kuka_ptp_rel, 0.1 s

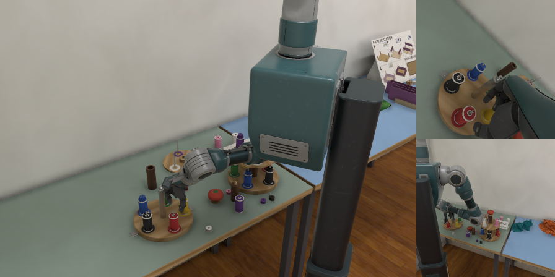R joints 11 22 -59 117 -16 -98 80, 378 -23 110, 0 0 -100, 92 -40 0, 24, tips 15 20 124, 15 74 126, 6 44 74, -10 40 65, -21 39 58. Torso joints 869. Base. Camera -110 793 885, 36 -79 -50, -91 -41 -1

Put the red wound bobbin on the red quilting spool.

PTP_REL {A1 -0.88, A2 2.62, A3 1.44, A4 2.04, A5 0.78, A6 -0.70, A7 1.28}
GRIP(23.7)
SET_torso({t1 -0.9})
